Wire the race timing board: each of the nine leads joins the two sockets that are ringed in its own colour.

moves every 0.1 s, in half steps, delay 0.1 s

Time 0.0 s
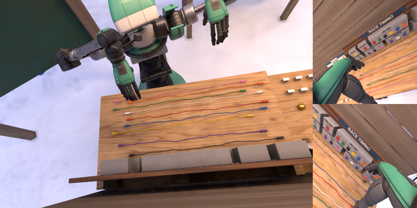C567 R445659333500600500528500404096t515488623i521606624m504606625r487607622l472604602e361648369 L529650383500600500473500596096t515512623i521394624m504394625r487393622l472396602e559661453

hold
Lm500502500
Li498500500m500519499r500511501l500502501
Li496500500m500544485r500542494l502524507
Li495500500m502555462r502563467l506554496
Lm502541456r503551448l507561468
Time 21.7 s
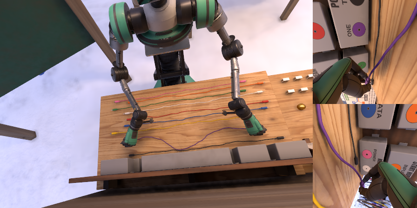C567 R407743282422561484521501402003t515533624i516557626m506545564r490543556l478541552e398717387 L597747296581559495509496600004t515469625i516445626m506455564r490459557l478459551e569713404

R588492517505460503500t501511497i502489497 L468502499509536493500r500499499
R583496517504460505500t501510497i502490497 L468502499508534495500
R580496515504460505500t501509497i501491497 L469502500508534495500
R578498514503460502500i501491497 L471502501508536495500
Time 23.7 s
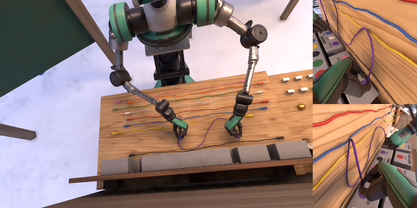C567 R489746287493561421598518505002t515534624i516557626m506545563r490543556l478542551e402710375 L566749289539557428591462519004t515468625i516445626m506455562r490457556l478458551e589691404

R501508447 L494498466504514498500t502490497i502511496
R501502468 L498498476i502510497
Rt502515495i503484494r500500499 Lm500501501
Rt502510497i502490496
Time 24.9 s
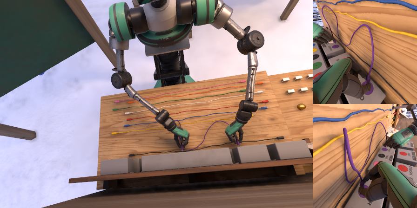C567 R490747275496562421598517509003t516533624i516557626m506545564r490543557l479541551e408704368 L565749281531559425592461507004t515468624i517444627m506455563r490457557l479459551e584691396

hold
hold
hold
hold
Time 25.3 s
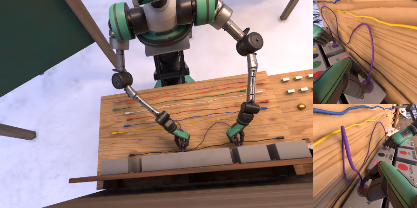C567 R490747274497562421598517509003t516533624i516557626m506545564r490543557l479541551e409703366 L566749279530559425592461506004t515468624i517444627m506455563r490457557l479459551e583692394

R498498499500498500500 L500500500
R499498497500496500500 L502500497497502501500
R499498495502494501500 L503500495497504501500
R501500494 L501500494
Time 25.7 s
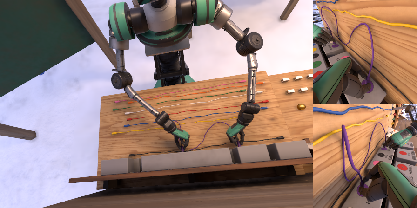C567 R490747273498562421598517511003t516533624i516557626m506545564r490543557l479541551e409703366 L566749278529558424592461506004t515468624i517444627m506455563r490457557l479459551e583692394

R501498494 L500498493
R501500494 L500498493
R500498493 L501498494
L501498494t500490498i501512496
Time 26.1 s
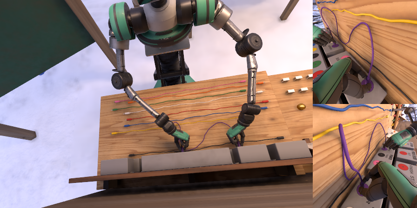C567 R490747272499562422598518513003t516533624i516557626m506545564r490543557l479541551e410701365 L566749277529558424592461505003t516468624i517444627m506455563r490457557l479459551e582692393

Lt500488497i501513495r500500499
R501500498 Lt500486496i502515494
Lt501484496i503516494
Lt501482494i503517493l500499500
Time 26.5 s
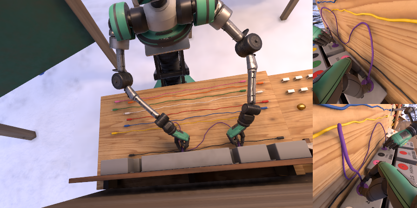C567 R491746272499562422598518513003t515533624i516557626m506545564r490543557l479541551e410701365 L566749277529558424592461505003t516468624i516445626m506455563r490457556l479459551e581692393

Lt501481494i504519493
Li504519492m500499499
Li500520492
Lt503481494i491517492
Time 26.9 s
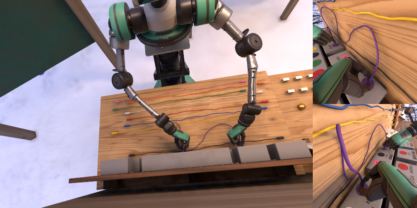C567 R491746272499562422598518513003t515533624i516557626m506545564r490543557l479541551e411701365 L567748277529558424592461505001t514468624i528449626m506455563r490457556l478458551e581692393

hold
Lt508481494i500518492
hold
hold
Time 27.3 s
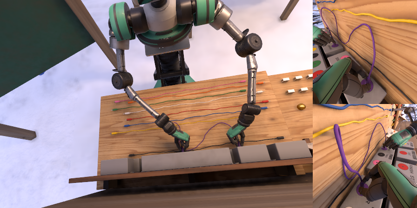C567 R491746272499562422598518513003t515533624i516557626m506545564r490543557l479541551e411701365 L566749277529558424592461505003t514468625i518446626m506454562r490457556l478458551e581692393

hold
hold
L501498498
L501498503
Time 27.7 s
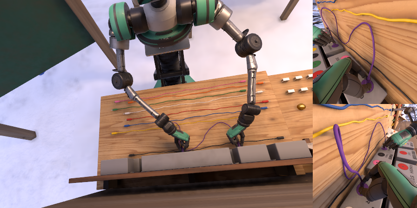C567 R491746272499562422598518513003t515533624i516557626m506545564r490543557l479541551e410701365 L566749277529558424592461505004t516468625i517445626m506454562r490457556l478458551e581692393

L500498507
L501498510
hold
Lt503485495i501513495
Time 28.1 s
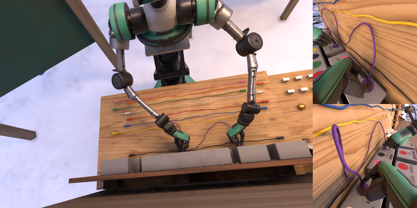C567 R491746272499562422598518513003t515533624i516557626m506545564r490543557l479541551e410701365 L566749278529558424592461505004t516468625i517445626m506454562r490457556l478458551e582692394

Lt502490497i500509497
Li501509497
L499500502503500499500m500501501
L499498502513502501500
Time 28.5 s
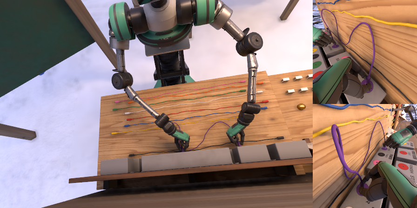C567 R491746272499562422598518513003t515533624i516557626m506545564r490543557l479541551e411701365 L566749279529558424592461505004t516469625i516444626m506454562r490457556l478458551e583692394

L497496501524506503500
L497494501520504502500t502489497i502510497
hold
hold
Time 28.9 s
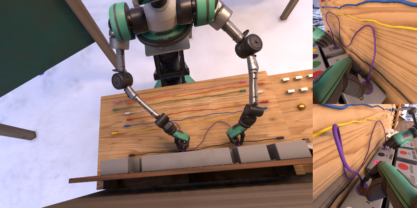C567 R491746271499562422598518513003t515533624i516557626m506545564r490543557l479541551e411701365 L566749279526567431592462498004t516468625i516444626m506455563r490457556l478458551e581690390

Lt501490498
Ll500501501
hold
L499500497501502498500
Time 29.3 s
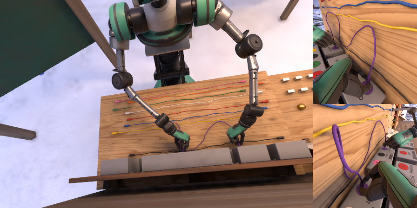C567 R491746272499562422598518513003t515533624i516557626m506545564r490543557l479541551e411701365 L566749279526567431592462498004t516469625i517444627m506455563r490457556l478458551e581690390

L501498494501506498500
L503498490502508501500
L503498490
L500500493
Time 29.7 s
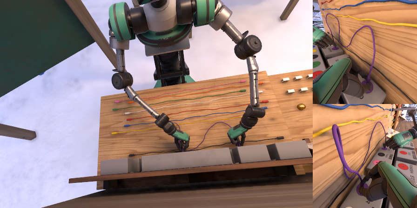C567 R491746272499562422598518513003t515533624i516557626m506545564r490543557l479541551e411701365 L566749278524568431592462494004t516468625i517444627m506455563r490457556l478459552e579690388

Rt501510497i501492498 L500498493
L500498493t500488496i501512496
L501498494t500486496i501514495l501499499
Lt500485495i502515494
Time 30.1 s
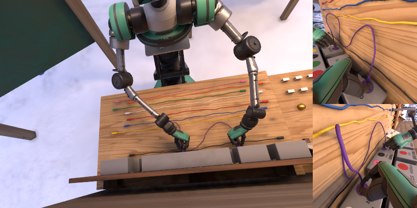C567 R491746272499562422598518513003t515534624i516558626m506545564r490543557l479541551e411701365 L566749277524568431592462494004t517468625i516444627m506455563r490457556l478459552e578690387

Lt500484494i503517493
Lt501482494i504519493m500500499
Rt502514496i503486495 Lt502472488i506528486m500499500r500500501l500500501
R501502498496502500500t502519493i503481492 L500498493501504498500t504462481i506538477
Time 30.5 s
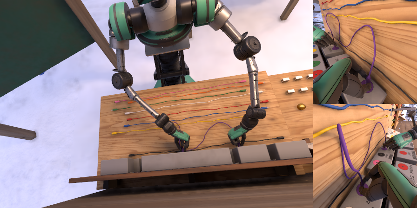C567 R491746272499562422598518513003t515534624i516558626m506545564r490543557l479541551e411701365 L566749277524568431592462494003t517468624i522445627m506455563r490457556l478458551e578690387

R500502493496504500500 L499500490t504461481i502538476
R496502484t502519493m500500499r500500499 L501496479t506462481r500500499
R495500476498502499500 L503496476m500500499l500500499
R495502476t503522491i504477491 L503496476
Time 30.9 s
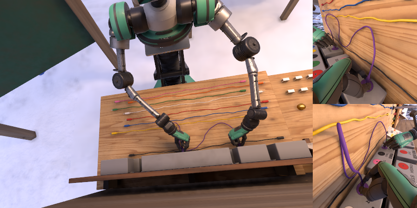C567 R491746271498561421598518511001t515535624i516557626m506545563r490543556l479541551e411701365 L567749276523569431592462492002t516467624i517445626m506454563r490457556l478458552e577690385

R496502479t503526489i505474488 L503496476
R494504478t503529487i506470486 L504498474
R494504478t503532485i505466482l500501499 L504498474
Rt504535482i507463479
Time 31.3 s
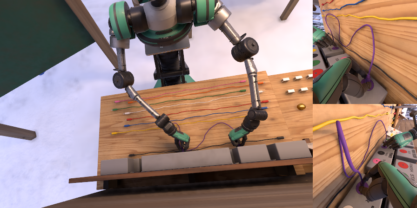C567 R491746270498561421598517511001t516536624i517558626m506545563r490543556l479541551e412701364 L567749275523569431592462492001t518465624i517444626m506454563r490457556l478458551e575689383

Ri508461477
hold
hold
R497506489495504501500 L501500491
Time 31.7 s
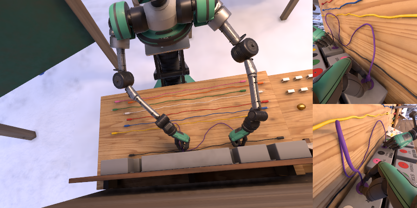C567 R491746270498561421598517511000t516536623i516558626m506545563r490543556l478542550e412701364 L567749275523569431592462492001t518465624i517443627m506454563r490457556l478458551e574689383

R500506496488508500500e495510509 L500500500
R499506490 L500500500
R494502483 L501500498500500500500
R493500480 L499498497
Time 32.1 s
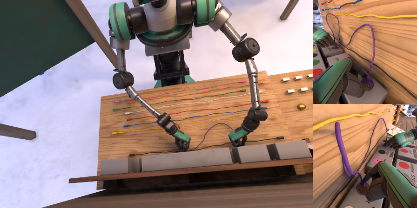C567 R491747269495557418598518507000t516536624i516558626m506545563r490543556l478542550e412702365 L567749275523569431592462492001t517465624i516444627m506455563r490457556l478458551e576689384

R493500480
R494500478
R493500477
hold
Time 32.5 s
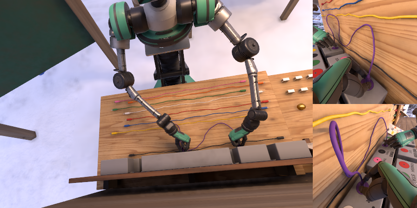C567 R491747269496557418598518507000t516536624i516558626m506545563r490543556l478542550e412701365 L567749275523569431592462492001t517465624i516443627m506455563r490457556l478458551e575689384

L499500497
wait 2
R495502485t503531485i507465481 Lt503468485i507537480
R496500491t502528487i506468483 L500500500t503471487i507534482
R497500498t502526489i506470485 Lt503473489i506531485
